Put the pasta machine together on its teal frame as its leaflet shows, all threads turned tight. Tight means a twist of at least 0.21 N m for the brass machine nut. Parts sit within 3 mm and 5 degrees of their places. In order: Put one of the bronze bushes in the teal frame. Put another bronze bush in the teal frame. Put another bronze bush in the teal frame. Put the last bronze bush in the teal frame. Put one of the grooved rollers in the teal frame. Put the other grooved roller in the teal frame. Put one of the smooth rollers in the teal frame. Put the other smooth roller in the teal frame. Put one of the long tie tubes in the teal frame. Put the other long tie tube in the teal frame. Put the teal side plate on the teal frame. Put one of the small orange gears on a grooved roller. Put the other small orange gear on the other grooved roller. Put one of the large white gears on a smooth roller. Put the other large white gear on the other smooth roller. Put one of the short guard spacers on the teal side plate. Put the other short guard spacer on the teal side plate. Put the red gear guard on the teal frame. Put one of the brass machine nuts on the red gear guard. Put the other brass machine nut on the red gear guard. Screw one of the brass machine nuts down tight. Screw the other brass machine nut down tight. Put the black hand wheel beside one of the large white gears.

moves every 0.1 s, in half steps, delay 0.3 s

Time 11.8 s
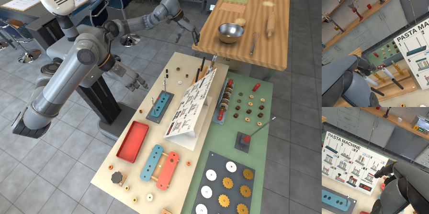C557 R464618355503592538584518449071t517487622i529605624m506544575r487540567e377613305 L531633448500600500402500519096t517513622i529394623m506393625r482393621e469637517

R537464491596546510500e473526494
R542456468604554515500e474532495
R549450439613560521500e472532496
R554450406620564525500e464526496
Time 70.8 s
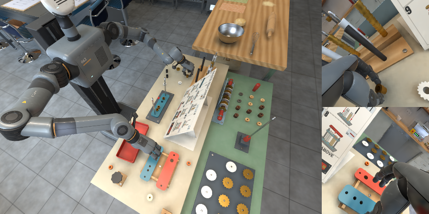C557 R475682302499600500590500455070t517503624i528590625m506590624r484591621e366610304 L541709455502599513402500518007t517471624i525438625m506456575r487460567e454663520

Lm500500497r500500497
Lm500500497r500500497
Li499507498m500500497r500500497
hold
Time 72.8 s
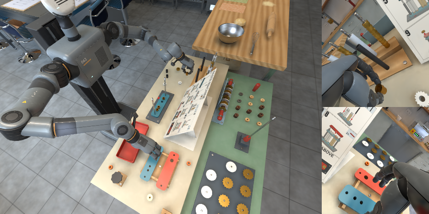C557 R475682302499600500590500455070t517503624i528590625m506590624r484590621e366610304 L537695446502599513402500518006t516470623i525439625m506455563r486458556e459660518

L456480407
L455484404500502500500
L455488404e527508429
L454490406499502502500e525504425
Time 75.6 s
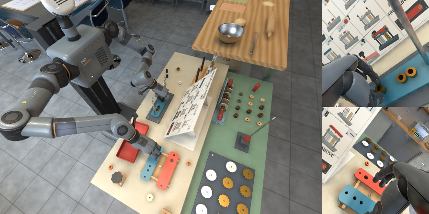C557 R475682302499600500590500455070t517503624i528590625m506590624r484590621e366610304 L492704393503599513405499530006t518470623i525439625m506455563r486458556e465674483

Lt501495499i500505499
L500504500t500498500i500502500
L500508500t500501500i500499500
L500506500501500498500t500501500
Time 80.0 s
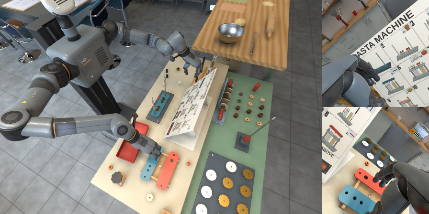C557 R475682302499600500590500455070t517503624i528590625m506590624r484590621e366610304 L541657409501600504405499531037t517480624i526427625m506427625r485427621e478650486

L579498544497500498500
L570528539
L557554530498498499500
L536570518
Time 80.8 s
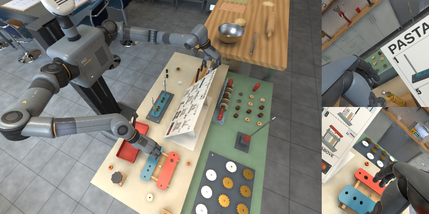C557 R476682302499600500590500455070t517503624i528590625m506590624r484590621e366610304 L569667424500600501405500530036t517480624i526427625m506427625r485427621e479648486

hold
hold
L500500500
L500502500
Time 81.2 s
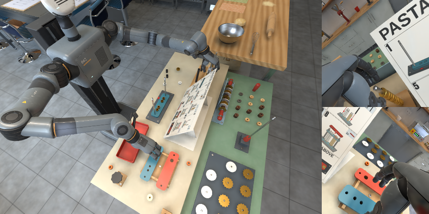C557 R476682302499600500590500455070t517503624i528590625m506590624r484590621e366610304 L569672424500600500405500531036t517480624i526427625m506427625r485427621e478650486

L500510500502500501500
L500520500501500503500t500497500i500504500m500503500r500503500
L500524500t500495500i499506500m500505500r500505500
L500526500t500495500i499506500m500505500r500505500
L499524502t500495500i500505500m500506500r500505500
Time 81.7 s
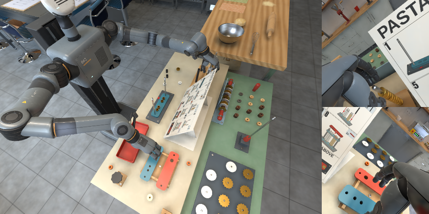C557 R476682302499600500590500455070t517503624i528590625m506590624r484590621e366610304 L569675424500600501405499531035t517479624i526428625m506428625r485427621e478651486

L497520501t500495500r500504500
L498512499t500496499i500504499m500502499
Lt500499500i500501500m500501500
Lt500499500r500501500
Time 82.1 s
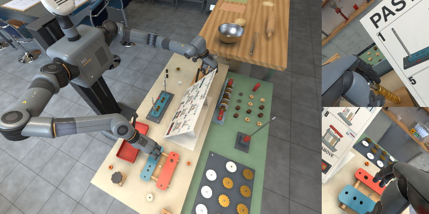C557 R476682302499600500590501455070t517503624i528590625m506590624r484590621e366610304 L568680424499600501405499531022t517473624i525435625m506435625r486434621e477653486

Lt500498500i500502500m500502500r500503500
Lt500495500i499506500m500505500r500505500
Lt500495500m500505500r500505500
Lt499500500i500500499m500505500r500505500
Lt500500499m500505500r500505500
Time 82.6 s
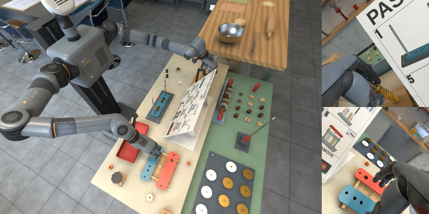C557 R476682302499600500590500455070t517503624i528590625m506590624r484590621e366610304 L568680424499600501405499531018t517471624i525437625m506436625r486436621e477653486

Li500500499m500503500r500505500
Lt501490498i499507499m500501499r500504500
Lt501484496i499510498m500502498
Li499508498
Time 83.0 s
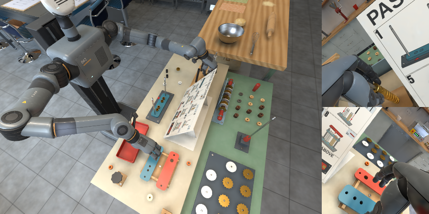C557 R476682302499600500590501455070t517503624i528590625m506590624r484590621e366610304 L568680424499600501405499531016t517472624i525437624m506442625r487443621e477653486

Lt502485496i499509497m500504498r500501500
hold
hold
L500492500i499510497
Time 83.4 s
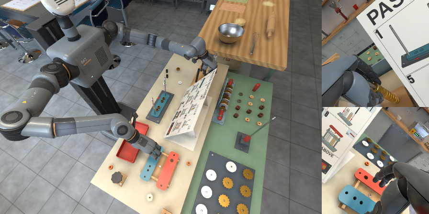C557 R476682302499600500590500455070t517503624i528590625m506590624r484590621e366610304 L568680424499600501405499531013t516469623i525439625m506441625r487446621e477653486

L500484500t503485496
L500478500t503484495i499511497
L500478500
L500478500t503483495i499512496m500505498
L497478501t503481494i499513495
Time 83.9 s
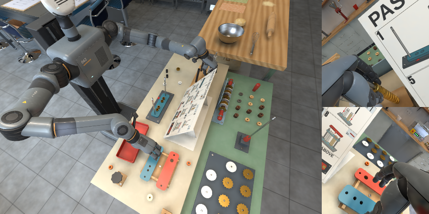C557 R476682302499600500590501455070t517503624i528590625m506590624r484590621e366610304 L569679424499600501405499530012t516469624i525439625m506441625r487447621e478652486

L497478501
L496480500500502500500
L484478499500504500500
L469476499500506500500
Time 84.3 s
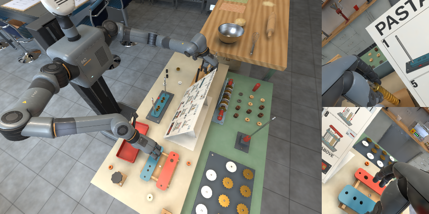C557 R476682302499600500590501455070t517503624i528590625m506590624r484590621e366610304 L568674424499600501405499531012t516468623i525439625m506441625r487447621e478651486

L454470501500508500500e494498532
L438466500500508500500
L422462495500508500500
L410464484501508503500
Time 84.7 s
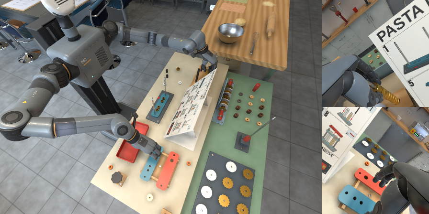C557 R476682302499600500590501455070t517503624i528590625m506590624r484590621e366610304 L564669424500600501406499534012t516468623i525439625m506441625r487447621e477651490

L404474468501508503500
L404486457499508502500
L407496449499506502500
L410502444502506501500
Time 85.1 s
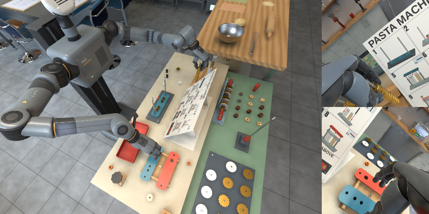C557 R476682302499600500590501455070t517503624i528590625m506590624r484590621e366610304 L546662422500600501408500539012t516468623i525439625m506441625r487447621e475653497

L412508438502508501500
L415510436499508502500t505482494i499514495
L417514434499506502500
L417516434500506500500
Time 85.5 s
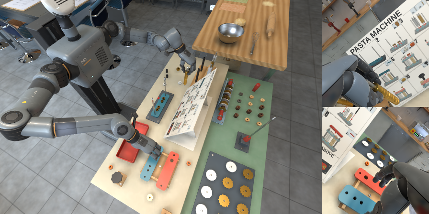C557 R476682302499600500590501455070t517503624i528590625m506590624r484590621e366610304 L526661410500600501410500544012t516468623i525439625m506441625r487447621e474657494

L418516435500506500500e504508457
L419516433499506502500
L421516434499506502500
L422516437500506500500
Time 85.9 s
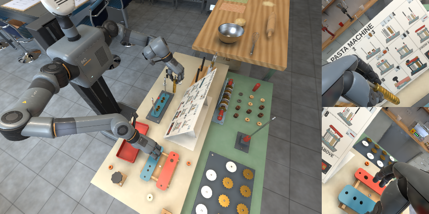C557 R476682302499600500590501455070t517503624i528590625m506590624r484590621e366610304 L508665395500600500413500549012t517468624i525439625m506441625r487447621e474660485

L428516442500506500500
L439516451
L460518469500504500500
L479516484
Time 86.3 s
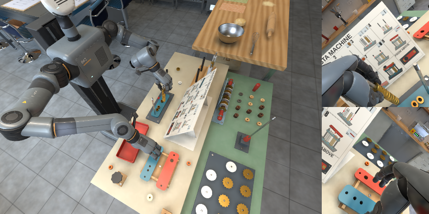C557 R476682302499600500590501455070t517503624i528590625m506590624r484590621e366610304 L490669381500600500415500552012t517468624i525439625m506442625r487447621e474663473

L492510495
L498502499499500502500
hold
L500498500
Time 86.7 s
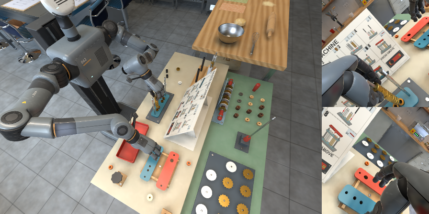C557 R476682302499600500590501455070t517503624i528590625m506590624r484590621e366610304 L483672375500600500416500554012t517468624i525439625m506442625r487447621e472664469

hold
L501502498t503482495
L502504497
L502504497
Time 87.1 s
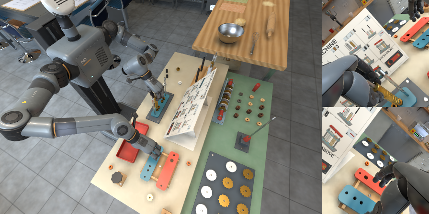C557 R476682302499600500590501455070t517503624i528590625m506590624r484590621e366610304 L483673375499600500416500554012t517468624i525439625m506442625r487447621e472664469

L501504498
L500506500
L499506502
hold
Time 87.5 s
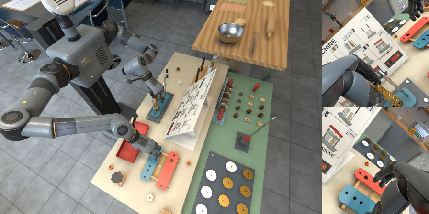C557 R476682302499600500590501455070t517503624i528590625m506590624r484590621e366610304 L483674374499600500416499554012t517469624i525439625m506442625r487447621e472665469

hold
hold
L498504503497500498500
L496512507495500497500t502486496i499511496m500503498
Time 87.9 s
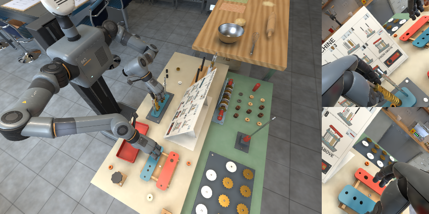C557 R476682302499600500590501455070t517503624i528590625m506590624r484590621e366610304 L483675374499600500416499554012t517469624i525439625m506442625r487447621e472665470

L498518506t501495499i500504499m500501500
L499516502t500501500i500499500m500499500r500499500
L500510500t500501500i500499500m500499500r500498500
Lt500502500i500498500m500498500r500497500
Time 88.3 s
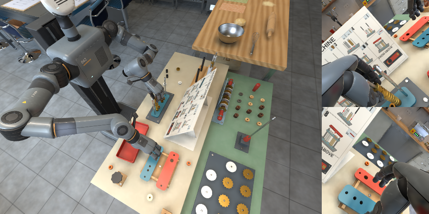C557 R476682302499600500590500455070t517503624i528590625m506590624r484590621e366610304 L483677375501600498416502554013t516469624i525438625m506441625r487447621e471667472

Lt500502500i500498500m500497500r500497500
Lt501505500i501495500m500493500r499493500
Lt501507500i501492500m500490500r499490500
Lt500505500i501495500r499491500
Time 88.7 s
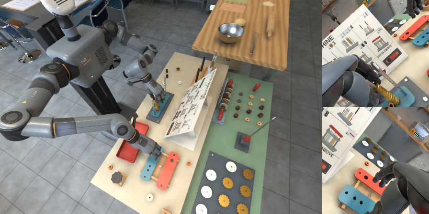C557 R475682302499600500590500455070t517503624i528590625m506590624r484590621e366610304 L483679375501600498416502554018t516471624i525436625m506439625r487444621e471667473

Lm500496500r499491500
hold
hold
hold
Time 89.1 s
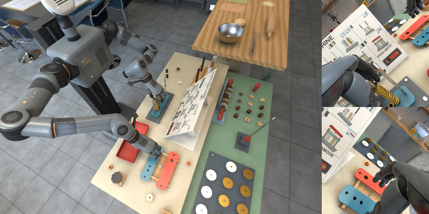C557 R476682302499600500590501455070t517503624i528590625m506590624r484590621e366610304 L483679375501600498416502554032t517477624i526429625m506429625r486433621e471667473

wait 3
L500490500
L500482500r500499500
L500480500t500502500i500498500m500498500r500497500
L500478500e508488495
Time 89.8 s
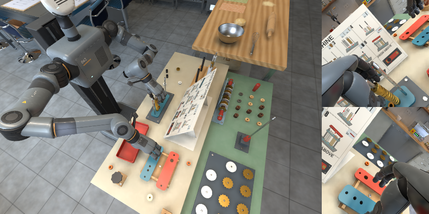C557 R476682302499600500590500455070t517503624i528590625m506590624r484590621e366610304 L483679375501600498416502554032t517478624i526429625m506429625r485430621e471667472

L499476502m500498500e509486497
L502476504
L511478512
L522478521
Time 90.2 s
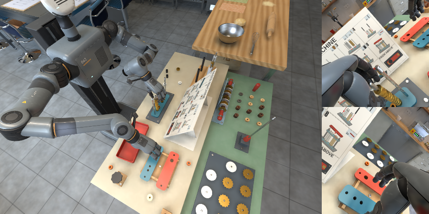C557 R476682302499600500590500455070t517503624i528590625m506590624r484590621e366610304 L483674375501600498416502554035t517479624i526428625m506428625r485427621e472664471

L535476537
L547470549
L556462560
L565458566502500501500
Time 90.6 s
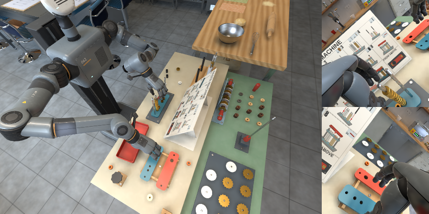C557 R475682302499600500590501455070t517503624i528590625m506590624r484590621e366610304 L486669379501600498416502554036t517479624i526428625m506427625r485427621e473663475

L566458567
L569460571
L571462570
L572466568
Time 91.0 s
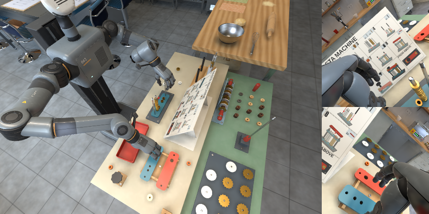C557 R476682302499600500590500455070t517503624i528590625m506590624r484590621e366610304 L499661392500600498416501554036t517479624i526428625m506427625r485427621e474660485

L576472566
L579476566
L583480566503500499500
L583484563
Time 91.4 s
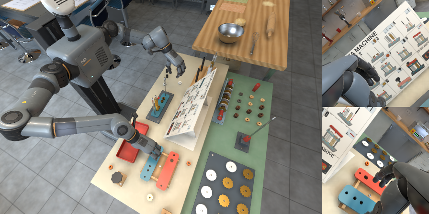C557 R476682302499600500590500455070t517503624i528590625m506590624r484590621e366610304 L515653407500600498416501554036t517479624i526428625m506427625r485427621e474656494

L584488562
L584492562
L588496559
L591500559
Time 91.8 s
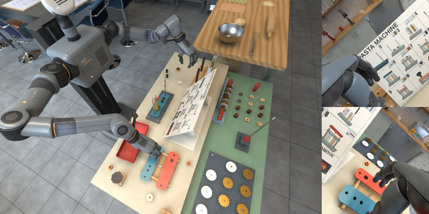C557 R476682302499600500590500455070t517503624i528590625m506590624r484590621e366610304 L534649422500600499416500555036t517479624i526428625m506427625r485427621e474651499

L589506558
L587508557
L587516554
L587526554501498498500
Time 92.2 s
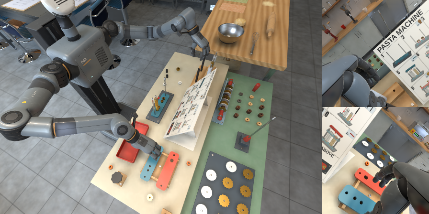C557 R476682302499600500590500455070t517503624i528590625m506590624r484590621e366610304 L553648435499600499416500555036t517479624i526428625m506427625r485427621e476646499

L582544551
L571560541
L551572531501500498500
L533578519
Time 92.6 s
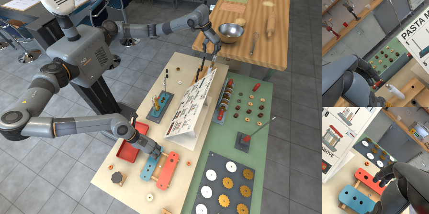C557 R475682302499600500590500455070t517503624i528590625m506590624r484590621e366610304 L572653448499600500416499554036t517479624i526428625m506427625r485427621e479641494

L515566507
L503546499
L498524499
hold
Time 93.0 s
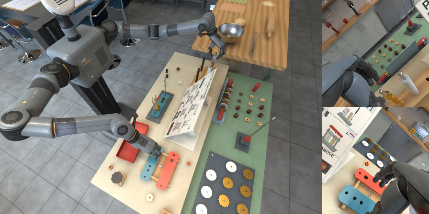C557 R476682302499600500590500455070t517503624i528590625m506590624r484590621e366610304 L582669454499600500416499554036t517479624i526428625m506427625r485427621e480643490

L500500500
hold
L500502500502500501500
L500510500
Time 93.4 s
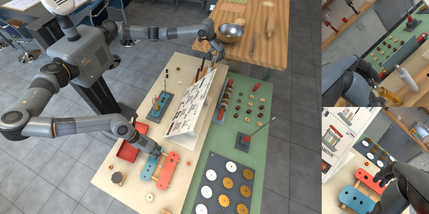C557 R475682302499600500590500455070t517503624i528590625m506590624r484590621e366610304 L582673454500600500416500554036t517479624i526428625m506427625r485427621e479645490

L499518497t500495500i500505500m500503500r500503500
L499522497t500492500i499507500m500506500r500505500
L500524500i499507499r500505500
L500522500m500506499r500505500
L500518500t500495498i500504499m500502499r500504500
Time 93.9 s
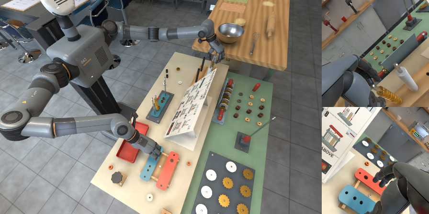C557 R476682302499600500590500455070t517503624i528590625m506590624r484590621e366610304 L582676453499600501416499554031t517477624i526430625m506429625r485428621e479646490

L498512499t500499499i500501500m500502500
hold
L500500500m500499500r500502500
Lt501494499i500503499m500501499r500506500
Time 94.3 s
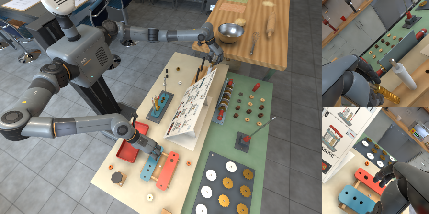C557 R476682302499600500590500455070t517503624i528590625m506590624r484590621e366610304 L582680453499600501416499554018t517470623i525436624m506435624r486434621e479647490

Lt501487497i499507498m500503499
Lt502483495i499509497m500504499
Lt501488496
Lt502488496i499510497m500503499r500501500
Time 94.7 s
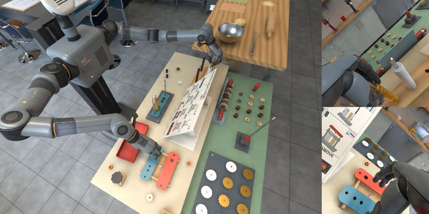C557 R476682302499600500590500455070t517503624i528590625m506590624r484590621e366610304 L582681453499600501416499554017t517469623i525437624m506435624r486438621e479647490

Li499511497
hold
hold
hold
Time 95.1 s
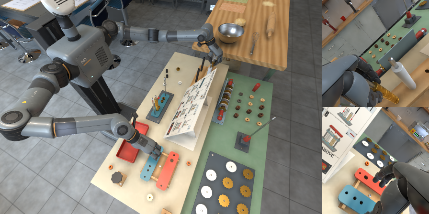C557 R476682302499600500590501455070t517503624i528590625m506590624r484590621e366610304 L582681453499600501416499554013t516467622i525437624m506438623r486441621e479647490

hold
L499498502
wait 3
L500492500
L500484500
L500478500
L497478501
L497478501t504487496
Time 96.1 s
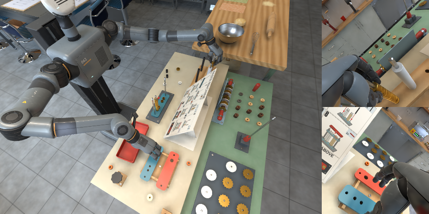C557 R476682302499600500590501455070t517503624i528590625m506590624r484590621e366610304 L582679454499600501416499554013t516467622i525437624m506438623r486441621e479647490

L498480499t504486496i499512496m500503499
L498478499r500501500e504486505
L496480500
L486484500
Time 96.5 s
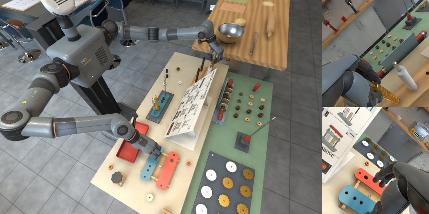C557 R476682302499600500590501455070t517503624i528590625m506590624r484590621e366610304 L582675453499600501416499554013t517467623i525437625m506438623r486441621e479645490

L475490498500498500500
L463490498500496500500
L448488495
L428484494499496502500
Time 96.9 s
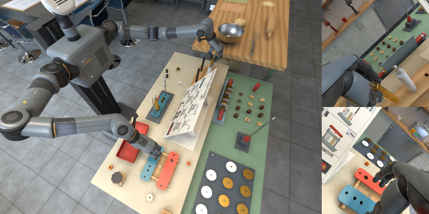C557 R476682302499600500590501455070t517503624i528590625m506590624r484590621e366610304 L579672453499600501416499554013t517466623i525437625m506438623r486442621e478646494

L411482490499494502500
L404484476502492501500
L404488461502490501500
L409492448499488502500
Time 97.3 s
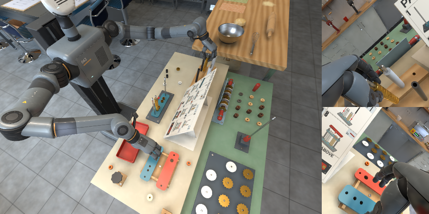C557 R476682302499600500590501455070t517503624i528590625m506590624r484590621e366610304 L565669452500600501414500551013t517466623i525437625m506438623r486442621e471652505

L417494437499488502500
L425496428501488503500
L431498419501486503500
L436500415500486500500
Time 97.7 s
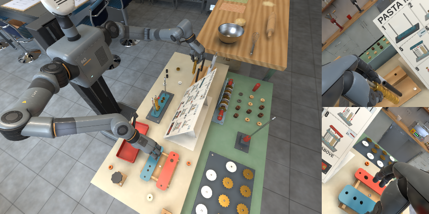C557 R476682302499600500590501455070t517503624i528590625m506590624r484590621e366610304 L545667441500600501410500543013t517466623i525437625m506438623r486442621e466657510

L438502412500486500500
L440502413500488500500
L437502414500488500500
L435504417500488500500
